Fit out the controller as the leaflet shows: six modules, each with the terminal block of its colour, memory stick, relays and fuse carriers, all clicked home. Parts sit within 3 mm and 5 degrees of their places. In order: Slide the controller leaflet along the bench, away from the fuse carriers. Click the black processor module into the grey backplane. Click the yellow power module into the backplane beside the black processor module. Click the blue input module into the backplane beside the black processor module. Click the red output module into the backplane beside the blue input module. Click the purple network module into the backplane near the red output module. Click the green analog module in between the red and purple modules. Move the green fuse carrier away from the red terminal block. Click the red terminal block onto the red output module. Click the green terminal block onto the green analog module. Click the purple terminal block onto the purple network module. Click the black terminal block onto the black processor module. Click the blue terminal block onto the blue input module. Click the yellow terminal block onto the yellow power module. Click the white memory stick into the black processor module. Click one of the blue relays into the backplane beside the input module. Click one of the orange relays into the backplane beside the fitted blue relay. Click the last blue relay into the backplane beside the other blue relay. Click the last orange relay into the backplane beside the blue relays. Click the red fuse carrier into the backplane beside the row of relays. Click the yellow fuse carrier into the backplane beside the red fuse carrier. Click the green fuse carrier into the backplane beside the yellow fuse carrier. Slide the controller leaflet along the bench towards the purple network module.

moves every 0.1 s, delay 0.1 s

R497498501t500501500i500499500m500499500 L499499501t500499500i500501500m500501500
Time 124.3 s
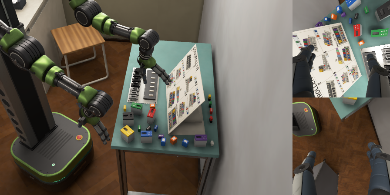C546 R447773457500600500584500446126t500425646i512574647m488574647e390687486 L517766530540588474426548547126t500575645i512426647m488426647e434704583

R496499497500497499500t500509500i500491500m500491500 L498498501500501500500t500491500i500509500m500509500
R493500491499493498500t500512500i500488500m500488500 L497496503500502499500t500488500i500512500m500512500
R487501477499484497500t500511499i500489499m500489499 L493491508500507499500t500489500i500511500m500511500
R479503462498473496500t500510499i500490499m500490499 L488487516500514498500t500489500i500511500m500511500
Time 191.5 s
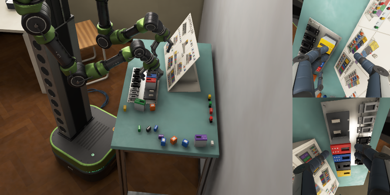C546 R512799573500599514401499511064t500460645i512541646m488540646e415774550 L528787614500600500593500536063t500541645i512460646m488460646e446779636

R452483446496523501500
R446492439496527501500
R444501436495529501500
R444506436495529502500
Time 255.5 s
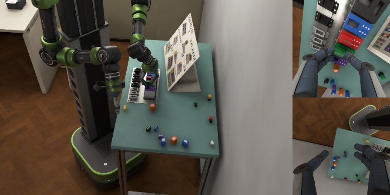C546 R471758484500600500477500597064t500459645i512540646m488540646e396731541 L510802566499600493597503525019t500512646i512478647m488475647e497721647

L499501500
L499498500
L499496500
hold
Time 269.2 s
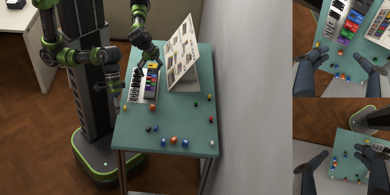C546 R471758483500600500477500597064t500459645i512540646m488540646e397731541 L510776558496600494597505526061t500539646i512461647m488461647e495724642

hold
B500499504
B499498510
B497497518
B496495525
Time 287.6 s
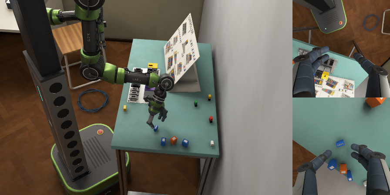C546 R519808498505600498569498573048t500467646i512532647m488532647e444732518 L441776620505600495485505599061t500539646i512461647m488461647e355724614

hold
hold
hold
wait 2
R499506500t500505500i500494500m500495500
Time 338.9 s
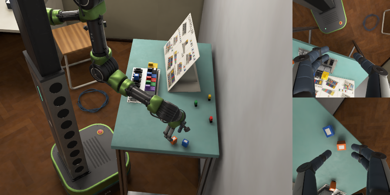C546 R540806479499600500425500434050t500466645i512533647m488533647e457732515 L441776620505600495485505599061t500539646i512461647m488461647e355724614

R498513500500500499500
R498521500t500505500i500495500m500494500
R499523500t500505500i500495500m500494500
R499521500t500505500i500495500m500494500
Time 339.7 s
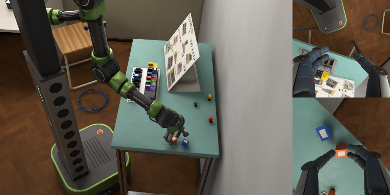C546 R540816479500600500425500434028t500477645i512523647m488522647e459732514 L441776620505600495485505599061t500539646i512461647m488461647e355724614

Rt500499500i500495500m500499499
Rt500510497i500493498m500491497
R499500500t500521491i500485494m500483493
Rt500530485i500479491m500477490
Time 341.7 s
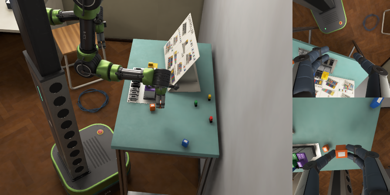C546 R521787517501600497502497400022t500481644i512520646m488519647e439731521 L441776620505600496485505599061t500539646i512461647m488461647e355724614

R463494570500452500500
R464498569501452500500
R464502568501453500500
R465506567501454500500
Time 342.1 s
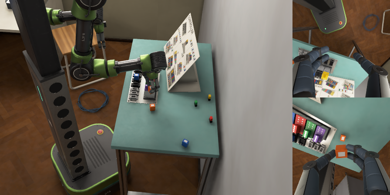C546 R510785539503600496553496415022t500481644i512520646m488519647e433730515 L440776620505600495485505599061t500539646i512461647m488461647e355724614

R465511568501454500500t500526488i500477490
R465517568501454500500
R465525568501454500500
R468535562500457500500
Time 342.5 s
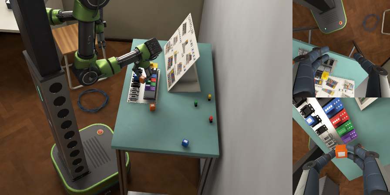C546 R499788561505600498588495453022t500481644i512520646m488519647e438731508 L440776620505600496485505599061t500539646i512461647m488461647e355724614

R472545553500463501500
R479546538500473501500
R487539523501484501500
R494526511501492501500
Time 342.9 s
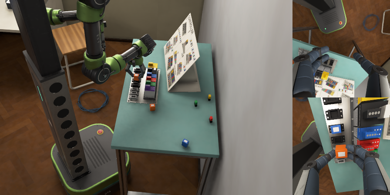C546 R491802578505600498599495490022t500481644i512520646m488519647e449732512 L441776620505600495485505599061t500539646i512461647m488461647e355724614

R498515504
hold
R499503500
hold
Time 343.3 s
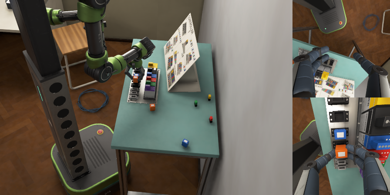C546 R490807580504600499600496495022t500481644i512520646m488519647e451732514 L441776620506600495485505599061t500539646i512461647m488461647e355724614

hold
hold
R500502499500501500500
R500505500
R500507500500502500500
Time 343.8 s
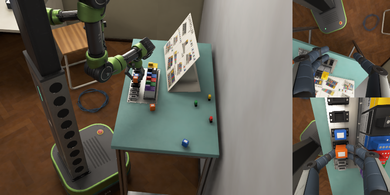C546 R490808580504600499600496494022t500481644i512520646m488519647e451732514 L440776620505600495485505599061t500539646i512461647m488461647e355724614

R500508500
R499508499
R499509499501500500500
R499510499
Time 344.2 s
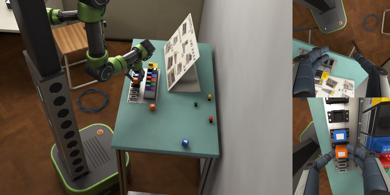C546 R490810580504600499600496493022t500481644i512520646m488519646e452732515 L441776620505600495485505599061t500539646i512461647m488461647e355724614

R500511500
R500512500
R500513500
R500511500
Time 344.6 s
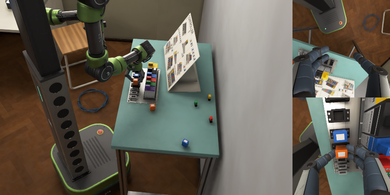C546 R490812580504600500600496493021t500481644i512520646m488519646e452732515 L440776620506600496485505599061t500539646i512461647m488461647e355724614

R500510500t500527487i500478491
R500506500
R500502500
R500499500
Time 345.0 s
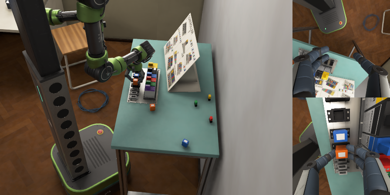C546 R490812580505600500600495493021t500481644i512520646m488519646e452732515 L440776620506600496485505599061t500539646i512461647m488461647e355724614

R500497500
hold
hold
hold
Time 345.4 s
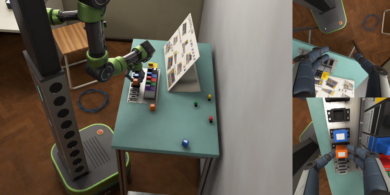C546 R490812580504600500600496493022t500481644i512520646m488519646e452732515 L441776620505600495485505599061t500539646i512461647m488461647e355724614

R500499501500500500500t500521491i500483494m500482493
R500500501t500507497i500494498m500494498
Rt500499500i500501500m500501500
R500498500t500498500i500502500m500502500
R500493500501501499500t500497500i500503500m500503500
R500485499502501498500t500497500i500504500m500504500
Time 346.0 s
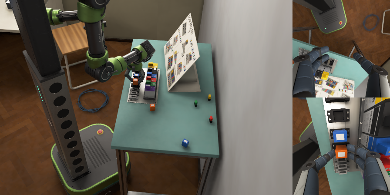C546 R490812580504600500600496493026t500479644i512522646m488521647e452732515 L440776620506600495485505599061t500539646i512461647m488461647e355724614

R500473497503501497500t500488501i500510500m500511500
R502464492505499495500i500509500
R507459482507494493500t500492501
R514459472509488489500i500503500
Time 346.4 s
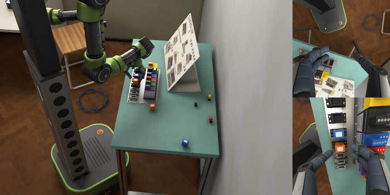C546 R491803579508600504599492492046t500468645i512531647m488531647e449732512 L441776620505600495485505599061t500539646i512461647m488461647e355724614

R522463460509479484500
R527469452507471480500
R528477448502465478500
R527483449497461479500
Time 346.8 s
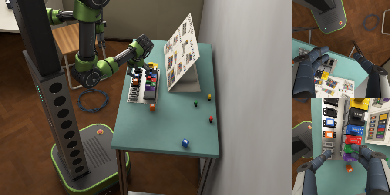C546 R498791567523596518596475514049t500466645i512533646m488533647e439730503 L440776620506600495485505599061t500539646i512461647m488461647e355724614

R527489452491459481500
R527492455486458485500
R527495456482458490500
R528497455479459495500
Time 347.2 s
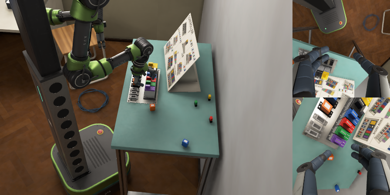C546 R507787552532592523572460556049t500466645i512533646m488533647e430728501 L440776620506600495485505599061t500539646i512461647m488461647e355724614

R530498453478460500500
R533500449477460505500
R537501444478460509500
R539504439480460511500
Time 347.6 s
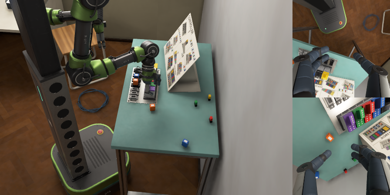C546 R515786538525595516543474586049t500466645i512533646m488533647e432729506 L440776620506600495485505599061t500539646i512461647m488461647e355724614

R542506434483460511500
R543509431486459510500
R544511429490457508500
R543514428493455506500
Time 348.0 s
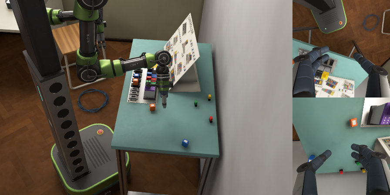C546 R530789515507600505496495600049t500466645i512533646m488533647e439731514 L441776620506600495485505599061t500539646i512461647m488461647e355724614

R543517429495454504500
R541520431496454502500
R540523435497455500500
R537526439498458498500
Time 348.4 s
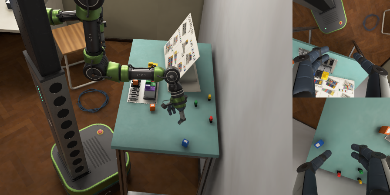C546 R543794493499600502447497585049t500466645i512533646m488533647e448732518 L441776620506600495485505599061t500539646i512461647m488461647e355724614

R530528450498466498500
R522527462498474497500
R513521477498484498500
R506515488
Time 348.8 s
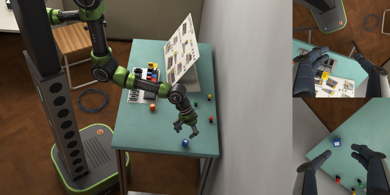C546 R553803477499600501420499560049t500466645i512533646m488533647e458732516 L441776620505600495485505599061t500539646i512461647m488461647e355724614

R502508495
R500505498500499499500
hold
hold
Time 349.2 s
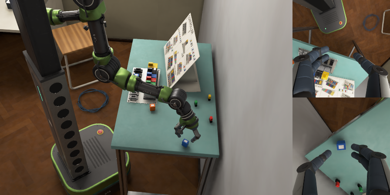C546 R554806475500600500417500556049t500466645i512533646m488533647e460732515 L441776620505600495485505599061t500539646i512461647m488461647e355724614

R499500500
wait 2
R499506500t500505500i500495500m500495500
R499513500
R499520500t500505500i500495500m500495500
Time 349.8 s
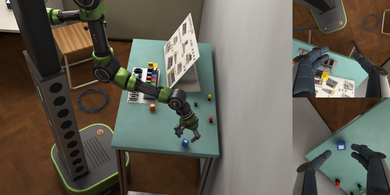C546 R554807475500600500417500556048t500467646i512532647m488532647e460732515 L441776620505600495485505599061t500539646i512461647m488461647e355724614

R499523500t500505500i500495500m500495500
R500521500t500505500i500495500m500495500
R500516500t500505500i500495500m500495500
Rt500505500i500495500m500495500
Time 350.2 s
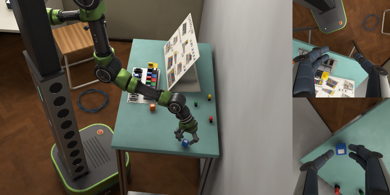C546 R554814475500600500417500556035t500474646i512525646m488525647e462732514 L441776620505600495485505599061t500539646i512461647m488461647e355724614

Rt500505500i500495500m500495500
Rt500505500i500495500m500495500
R498500500t500501500i500499500m500499500
Rt500511496i500492497m500492497
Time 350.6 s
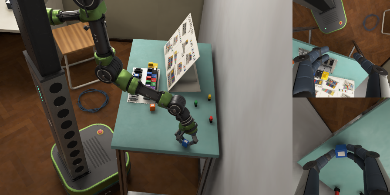C546 R554816475500600500417500556025t500478646i512521647m488521647e463732514 L441776620505600495485505599061t500539646i512461647m488461647e355724614

Rt500522490i500484494m500483493
Rt500529485i500478491m500477490
Rt500527486
Ri500477491
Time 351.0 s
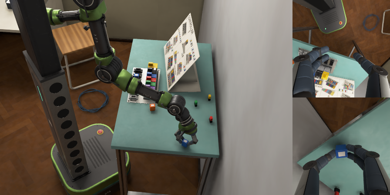C546 R554816475500600500417500556022t500481644i512520646m488520646e463732514 L441776620505600495485505599061t500539646i512461647m488461647e355724614

Rm500477491
R500495500t500526488
R500487500
R499472501
R498453502
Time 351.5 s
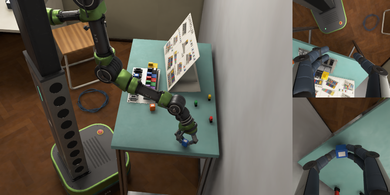C546 R554815475500600500417500556022t500481644i512520646m488520646e462732514 L441776620505600495485505599061t500539646i512461647m488461647e355724614

R496437507500499500500
R493426513500498501500
R487424524500497501500
R481426536500496501500
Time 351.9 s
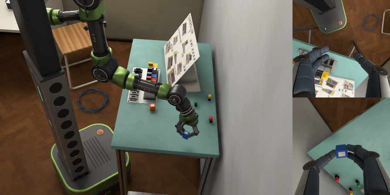C546 R553798477501600500417501555022t500482644i512520646m488520646e457732516 L441776620505600496485505599061t500539646i512461647m488461647e355724614

R475434548501494501500
R470445558501493501500
R466456565501493501500
R463467570501492501500
